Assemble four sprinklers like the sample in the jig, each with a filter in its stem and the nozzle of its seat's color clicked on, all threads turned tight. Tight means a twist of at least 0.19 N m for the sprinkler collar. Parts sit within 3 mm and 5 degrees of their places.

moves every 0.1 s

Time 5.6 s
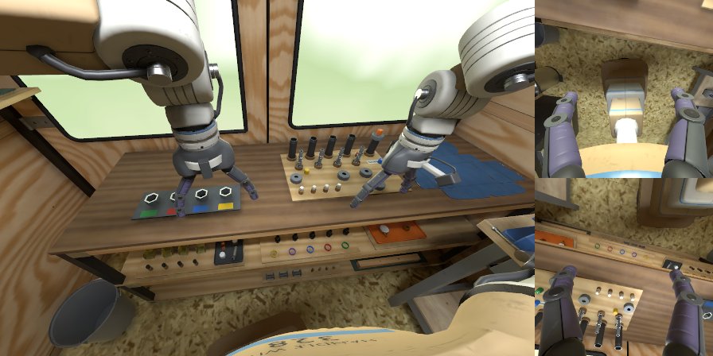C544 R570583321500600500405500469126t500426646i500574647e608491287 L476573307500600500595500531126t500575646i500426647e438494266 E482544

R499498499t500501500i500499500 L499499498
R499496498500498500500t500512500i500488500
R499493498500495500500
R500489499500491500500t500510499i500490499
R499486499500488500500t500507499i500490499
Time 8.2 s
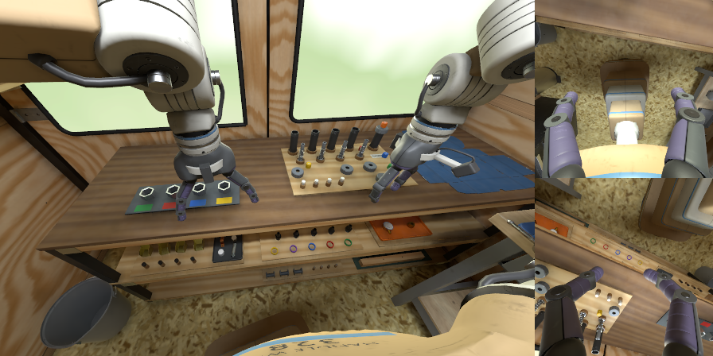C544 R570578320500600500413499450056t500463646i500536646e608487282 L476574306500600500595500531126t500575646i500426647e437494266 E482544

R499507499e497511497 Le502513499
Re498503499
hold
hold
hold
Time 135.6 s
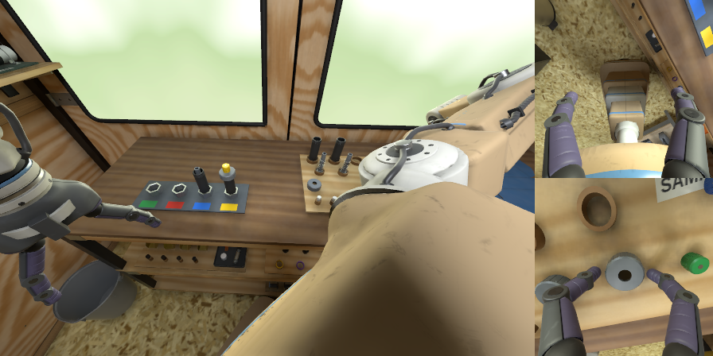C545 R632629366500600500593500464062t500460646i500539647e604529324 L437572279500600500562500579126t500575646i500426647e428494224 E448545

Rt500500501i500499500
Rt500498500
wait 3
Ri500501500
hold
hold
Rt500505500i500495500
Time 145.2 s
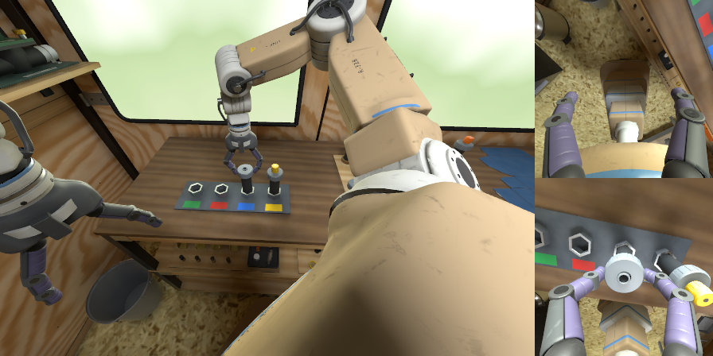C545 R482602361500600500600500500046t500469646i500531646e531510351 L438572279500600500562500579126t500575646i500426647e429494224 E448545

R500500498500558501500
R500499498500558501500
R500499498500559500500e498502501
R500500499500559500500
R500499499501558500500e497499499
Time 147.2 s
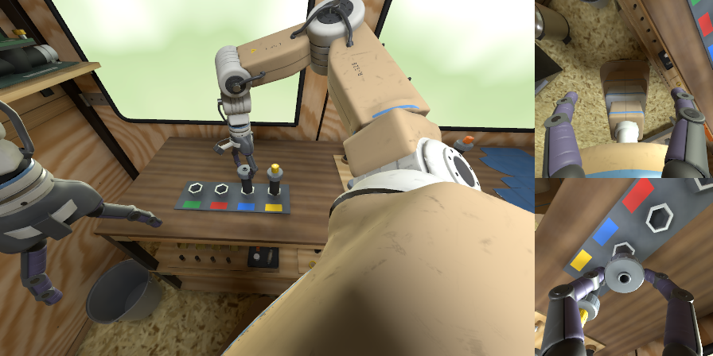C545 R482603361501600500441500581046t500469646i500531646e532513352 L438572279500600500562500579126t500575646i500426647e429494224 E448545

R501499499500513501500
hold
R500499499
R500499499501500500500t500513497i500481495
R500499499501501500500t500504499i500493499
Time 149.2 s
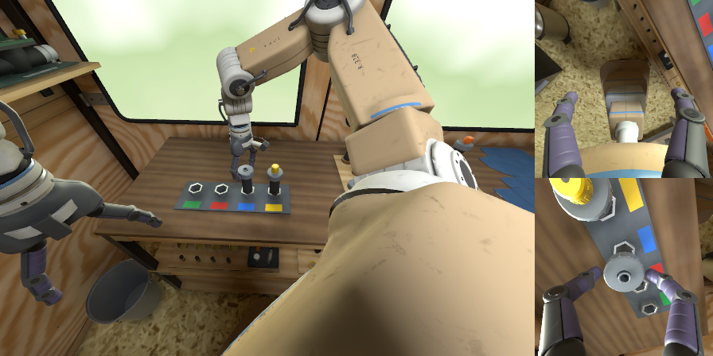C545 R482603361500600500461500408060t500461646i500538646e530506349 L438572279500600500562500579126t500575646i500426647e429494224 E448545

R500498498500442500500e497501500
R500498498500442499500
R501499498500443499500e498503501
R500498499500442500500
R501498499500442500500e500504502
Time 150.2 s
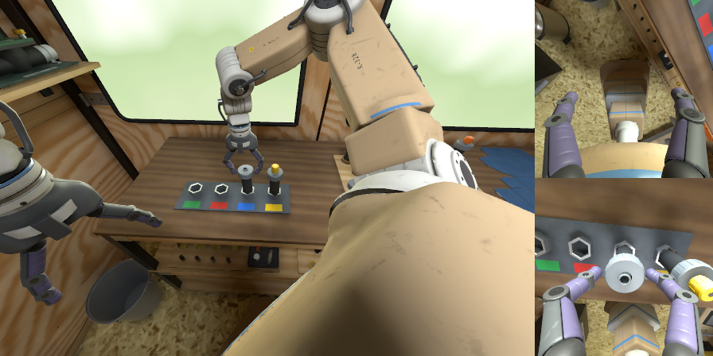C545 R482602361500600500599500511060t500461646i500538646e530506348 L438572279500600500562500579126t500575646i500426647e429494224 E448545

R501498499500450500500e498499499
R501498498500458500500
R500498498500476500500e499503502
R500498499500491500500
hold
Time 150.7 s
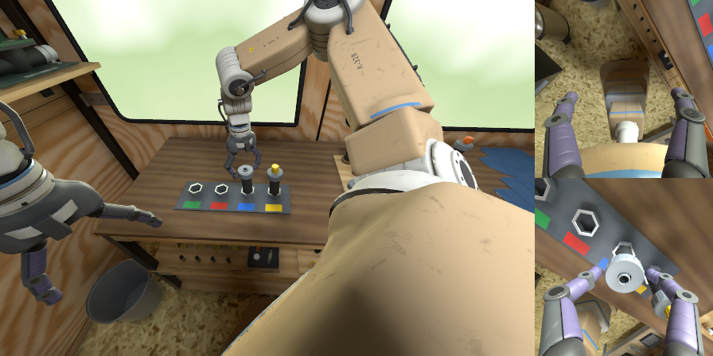C545 R482603361500600500583500556060t500461646i500538646e530506348 L438573279500600500562500579126t500575646i500426647e429494224 E448545

hold
R500498498500502500500t500505500i500495500
R500498498500503500500
R500499498501504500500t500505500i500495500
R501499499501508500500t500505500i500495500
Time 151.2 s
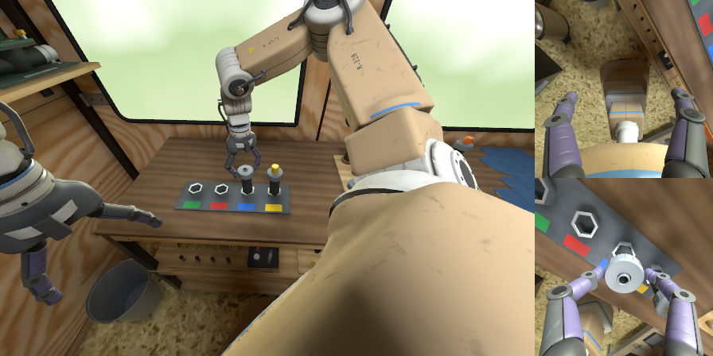C545 R482603361500600501585500552051t500466646i500534647e530506348 L438573279500600500562500579126t500575646i500426647e429494224 E448545

R501499499500519500500t500505500i500495500
R500498499500532500500t500502500
R500498498500544500500t500508498i500487497
R500499498501553500500t500514497i500478494
R500499498501558500500t500516495i500474492
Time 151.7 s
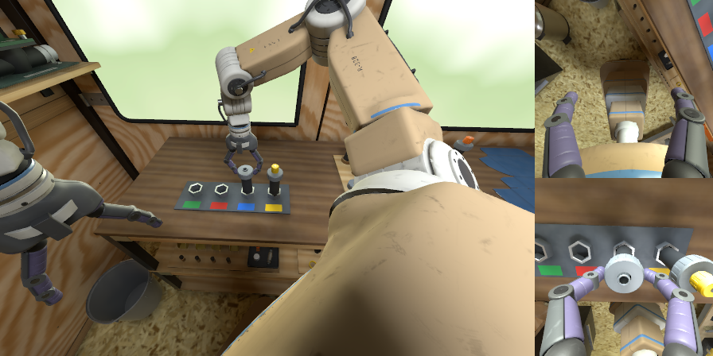C545 R482603361500600500599500484047t500469646i500532646e530508349 L438572279500600500562500579126t500575646i500426647e429494224 E448545

R500498498500558501500t500517495i500474492e502511505
R500498499500558501500
R500498499500559500500
R500498498501559500500
R500498498501557500500
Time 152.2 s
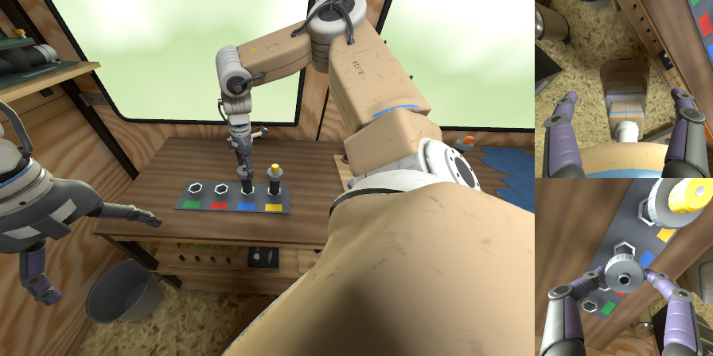C545 R482603361500600500535500406046t500469645i500532646e532511351 L438572279500600500562500579126t500575646i500426647e429494224 E448545

R500498498500558500500
R500498499500558500500
R500498499501558500500e497498499
R500498499501557500500
R500498498500558500500
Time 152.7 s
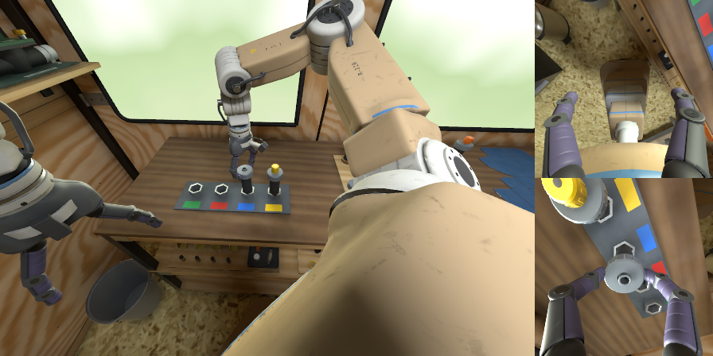C545 R482603361500600500438501422046t500469645i500532646e532512352 L438572279500600500562500579126t500575646i500426647e429494224 E448545

R501498498500559501500e499501500
R501498499501559501500
R500498499501558500500e497499499
R500498498500557500500
R500498498500559500500e498499499
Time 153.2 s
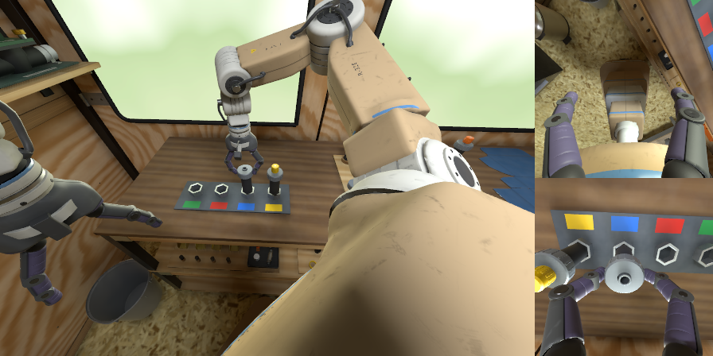C545 R482603361501600500401500515046t500469645i500532646e532513352 L438572279500600500562500579126t500575646i500426647e429494224 E448545

R501498499500558501500
R501498499500556501500
R500498499500551501500
R500498499501540500500
R500498498501524500500
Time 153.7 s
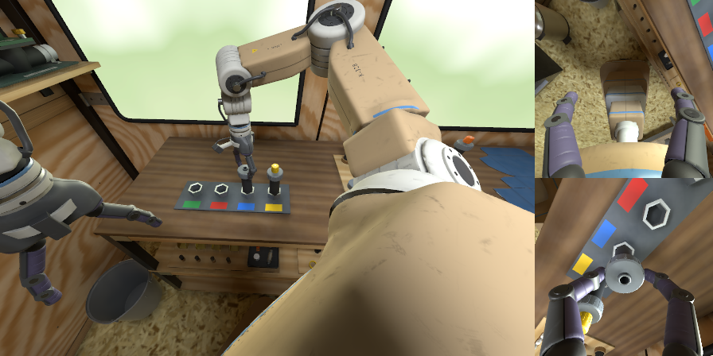C545 R482603361500600500447500585046t500469645i500532646e532514352 L438572279500600500562500579126t500575646i500426647e429494224 E448545

R500498498500509500500
hold
hold
R501498499501501500500t500513497i500480495
R500498499501502500500t500504499i500493499
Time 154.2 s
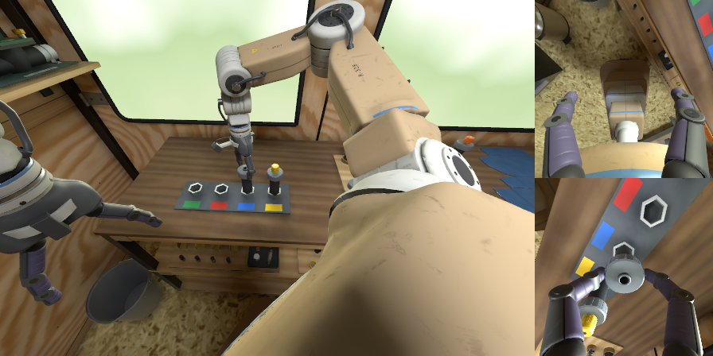C545 R482603361500600500451500587046t500469645i500532646e532514352 L438572279500600500562500579126t500575646i500426647e429494224 E448545

Rt500499500i500501500
R500498498500496500500t500497500i500503500
R501498498500481500500t500496500i500505500
R501499499500466500500t500495500i500505500
R501499499500453500500
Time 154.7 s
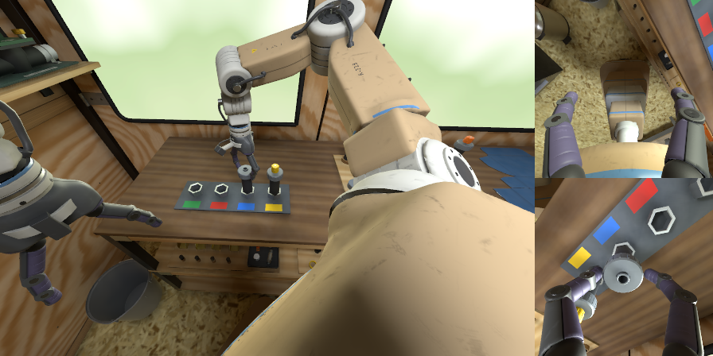C545 R482603361500600500426500567058t500463646i500537647e532513352 L438572279500600500562500579126t500575646i500426647e429494224 E448545

R500498498500446500500i500502500
R500498498500442500500
R500498498500441500500
R501498499500442500500
R500498499500443500500e496495497
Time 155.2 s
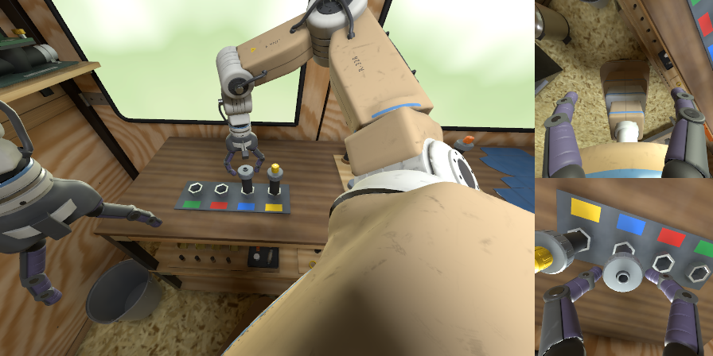C545 R482603361500600500405500470060t500462646i500538646e531508350 L438572279500600500562500579126t500575646i500426647e429494224 E448545

R500498498500442499500
R500499498500443499500
R501498499500442500500
R501498499500441500500e499500500
R501498498500442500500
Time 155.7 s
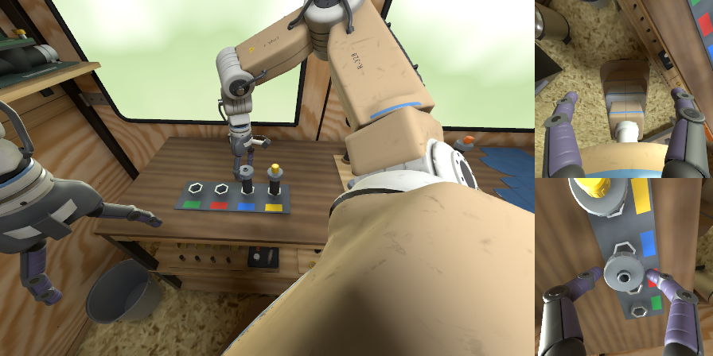C545 R482603361500600500478500403060t500462646i500538646e530506348 L438572279500600500562500579126t500575646i500426647e429494224 E448545

R500499498500442500500e498503501
R500498499500442500500e498501500
R501498499500442500500e498503501
R500498498500443500500e498502501
R500499498500443500500
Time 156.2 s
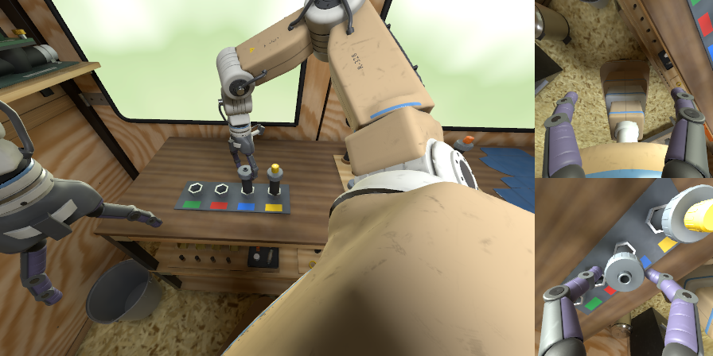C545 R482603361500600500573500432060t500462646i500538646e530506348 L438572279500600500562500579126t500575646i500426647e429494224 E448545

R500499499500443500500e497501500
R501498499500443500500e498503501
R501498499500441500500e499504502
R501498498500443500500
R500498498500448500500e498502500
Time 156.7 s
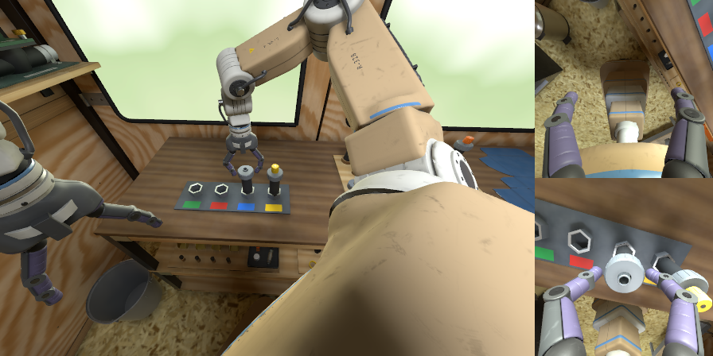C545 R482603361500600500596500527060t500462646i500538646e530506348 L438572279500600500562500579126t500575646i500426647e429494224 E448545

R500498498501457500500
R501499499500474500500
R500498499
R500498499500499500500
hold
Rt500505500i500495500
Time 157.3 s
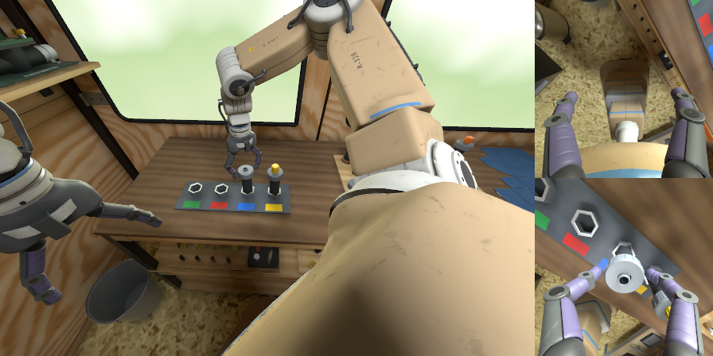C545 R482603361500600500583500556060t500462646i500538646e530505348 L438572279500600500562500579126t500575646i500426647e429494224 E448545

R501498498500502500500
R501498498500503500500i500495500e498504502
R500499498500504500500t500504500i500495500e499505503
R500499499500508500500t500504500i500495500
R500499499501519500500t500500501i500499500
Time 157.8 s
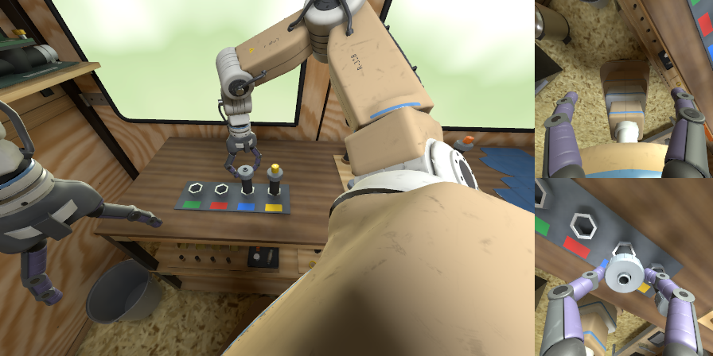C545 R482603361500600500588500547049t500467646i500533647e530507349 L438572279500600500562500579126t500575646i500426647e429494224 E448545

R500498499501532500500t500506499i500489498
R500499498500545500500t500513497i500480495
R500499498500553500500t500517495i500474492
R500498498501556500500i500475493e501510505
R500498498501558500500t500517495i500474492
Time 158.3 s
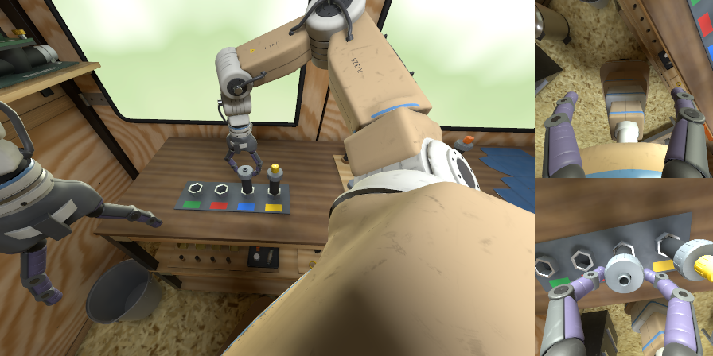C545 R482603361500600500593500463046t500469646i500532646e531509350 L438572279500600500562500579126t500575646i500426647e429494224 E448545

R500498499500558501500
R500498498500558501500t500517496
R500498498501558500500
R500498498501558500500
R500498499500558500500
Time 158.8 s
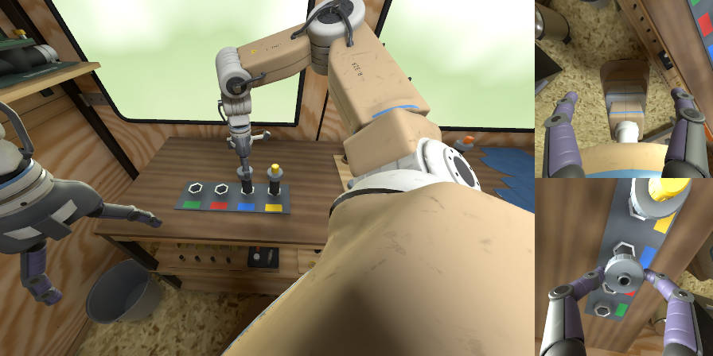C545 R482603361500600501516500401046t500469646i500532646e532513352 L438572279500600500562500579126t500575646i500426647e429494224 E448545

R500498499500558500500e498501500
R500498499500559500500
R500498498501559500500
R501498499501558500500e498498499
R501498498500558500500
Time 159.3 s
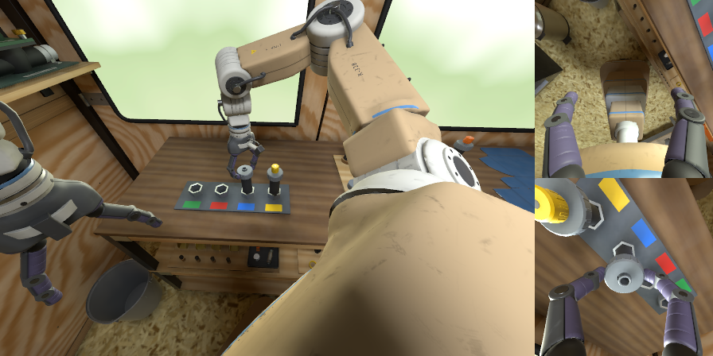C545 R482603361500600500422501437046t500469646i500532646e532513352 L438572279500600500562500579126t500575646i500426647e429494224 E448545

R500498498500557501500
R500498499500559501500e499501500
R500498499500559500500
R500498498500558500500e497497498
R500498498501559500500
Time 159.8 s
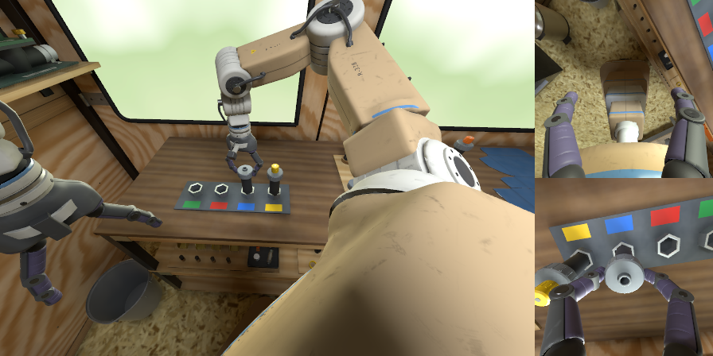C545 R482603361500600500406500535046t500469646i500532646e532512352 L438572279500600500562500579126t500575646i500426647e429494224 E448545

R500498499501558500500
R501498499501551501500
R501498499501540501500
R500498499500524501500
R500498499500510500500
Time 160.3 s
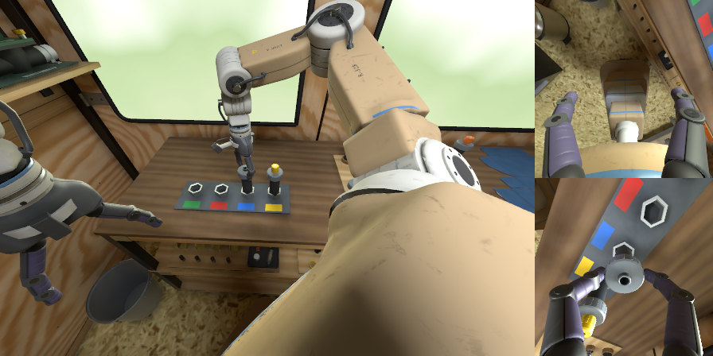C545 R482603361500600500451500587046t500469646i500532646e532514352 L438572279500600500562500579126t500575646i500426647e429494224 E448545

hold
hold
R500498498500501500500t500513497i500480495
R500498498500502500500t500504499i500493499
R500498499501500500500t500499500i500501500
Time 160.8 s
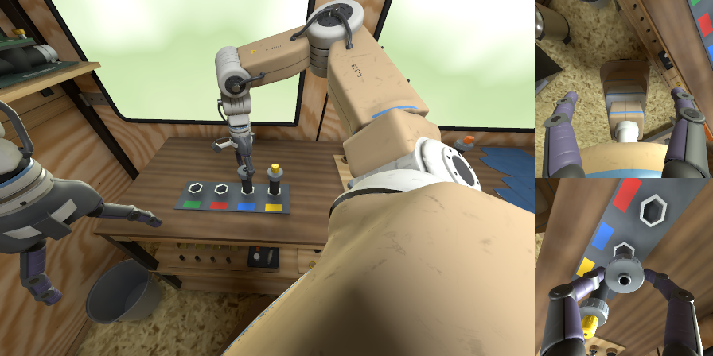C545 R482603361501600500453500588048t500468646i500532646e532514352 L438572279500600500562500579126t500575646i500426647e429494224 E448545

R501498499501495501500t500497500i500503500
R501499498500478501500t500496500i500505500
R501499498500460500500t500494500i500506500
R500498498500449499500t500496500i500504500
R500498499500444500500i500502500e496496498
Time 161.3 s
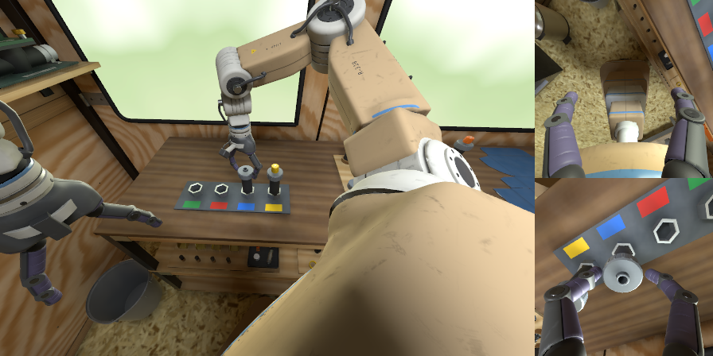C545 R482603361500600500411500546060t500461646i500538647e532512351 L438572279500600500562500579126t500575646i500426647e429494224 E448545

R500498499500443500500
R501499498500443500500
R501498498500443499500
R500498499500442500500
R500498499500442500500
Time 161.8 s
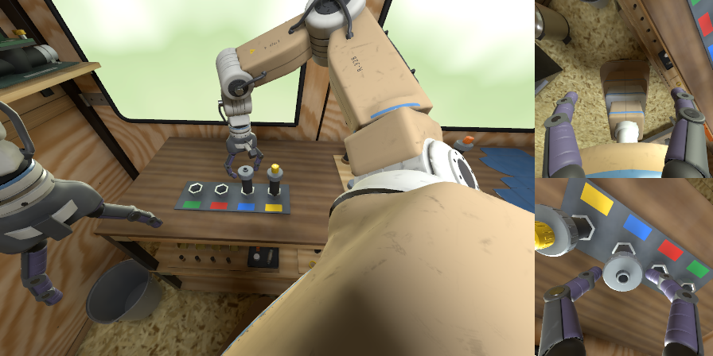C545 R482603361500600500415500447060t500461646i500538647e531508350 L438573279500600500562500579126t500575646i500426647e429494224 E448545

R501498498500443500500e496496497
R500498498500442500500
R500498499500441500500e497500499
R500498499500442500500
R501499499500443500500e497502500
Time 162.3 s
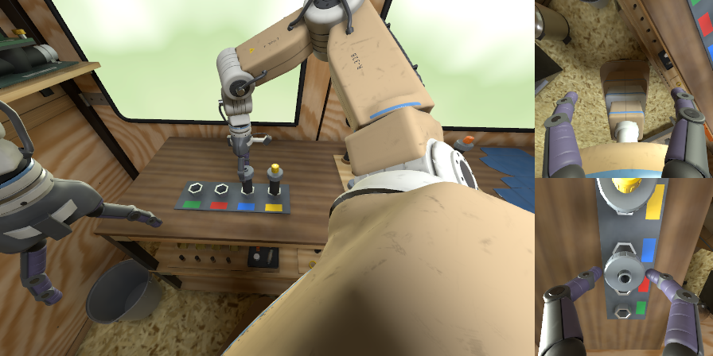C545 R482603361500600500503500400060t500461646i500538647e530506348 L438572279500600500562500579126t500575646i500426647e429494224 E448545

R501498498500442500500e497502500
R501498498500442500500e498503501
R500498498501441500500e497502501
R500499499501441500500
R500499499500443500500e497502500
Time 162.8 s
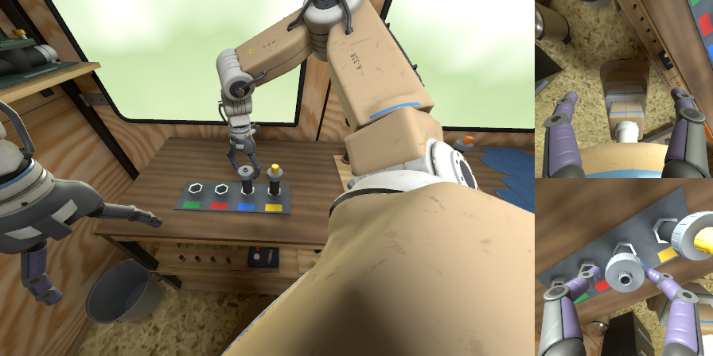C545 R482603361500600500588500453060t500461646i500538647e530506348 L438572279500600500562500579126t500575646i500426647e429494224 E448545

R500498498500442500500
R501498498500442500500e499503501
R501498499500442500500
R501499499500443500500e498504502
R500498499500442500500
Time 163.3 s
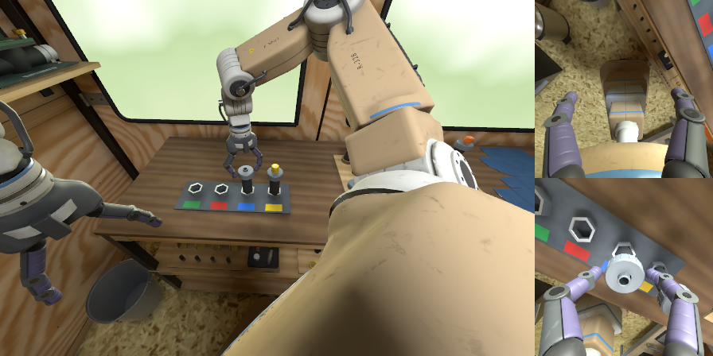C545 R482603361500600500586500552060t500461646i500538647e530506348 L438572279500600500562500579126t500575646i500426647e429494224 E448545

R500498498500446500500e498502501
R500498498500450500500e498503501
R501498499500470500500
R501498499
hold
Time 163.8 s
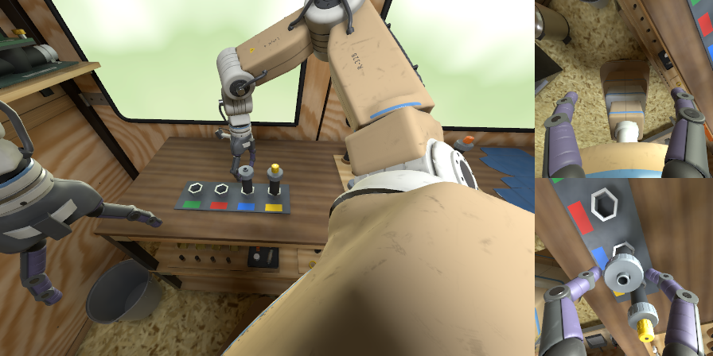C545 R482603361500600500544500590060t500461646i500538647e530506348 L438572279500600500562500579126t500575646i500426647e429494224 E448545

R500499498500500500500
hold
Rt500505500i500495500
R500498499501502500500
R500498499501503500500t500505500i500495500
R500498498500504500500t500505500i500495500
R501498498500508500500t500505500i500495500
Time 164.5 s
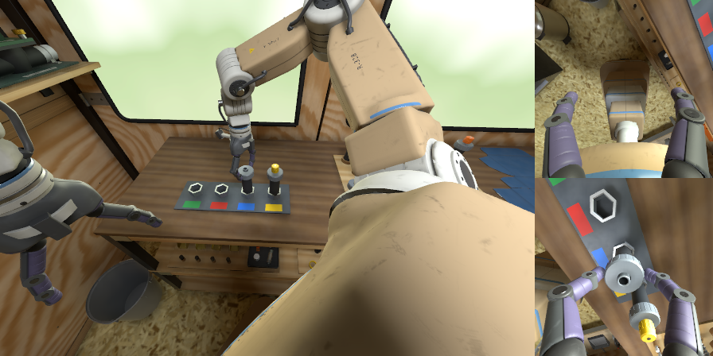C545 R482603361500600500547500588050t500467646i500534647e530506348 L438572279500600500562500579126t500575646i500426647e429494224 E448545

R501499499500519500500t500501500i500498500
R500499499500532500500t500507498i500487497
R500499499500545500500t500515496i500476494e500509505
R501498498501553500500t500521494i500470490
R501498498501557500500
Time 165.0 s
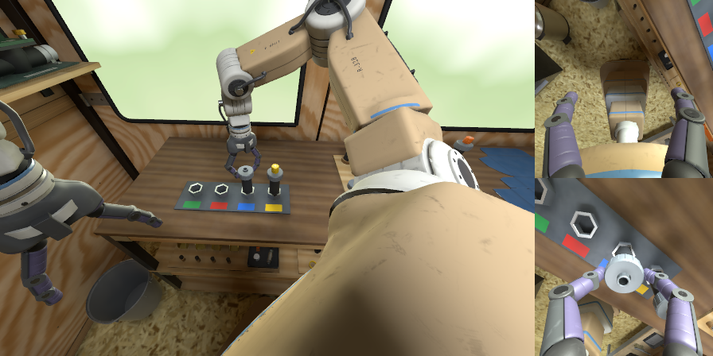C545 R482604361500600500590500544046t500468646i500531646e531509350 L438573279500600500562500579126t500575646i500426647e429494224 E448545

R500498498500558500500t500522494i500470490
R500498498500559500500t500521494e500510504
R500498498500559500500
R500498498501559500500
R500498498501558500500
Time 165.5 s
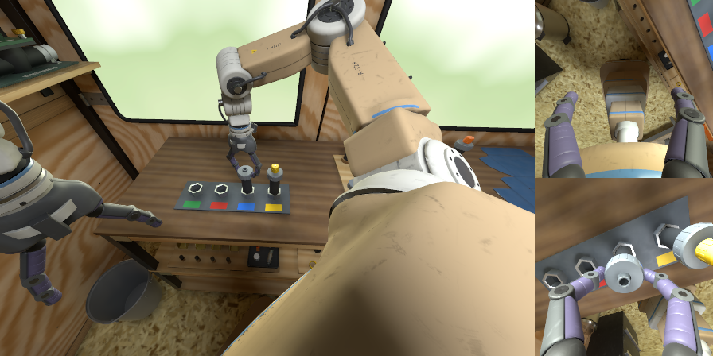C545 R482603361500600500584500445046t500469646i500531646e532512352 L438572279500600500562500579126t500575646i500426647e429494224 E448545

R500498498501558500500
R500498499500559501500e498501500
R500498499500559501500
R500498499500558500500
R500498499500558500500e496499499
